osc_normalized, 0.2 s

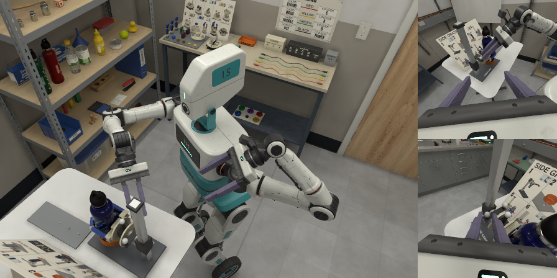R 441 199 188, 15 77 -61, 98 -19 0, 28. L 218 264 285, 77 -27 -57, -34 -94 -1, 100. Base. Camera 561 775 1134, -39 -58 -72, -85 52 4

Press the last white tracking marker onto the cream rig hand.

[-0.032, -0.192, 0.125, 0.000, 0.000, 0.000, 0.56, 0.000, 0.000, 0.000, 0.000, 0.000, 0.000, -0.56, 0.000, 0.000, 0.000]
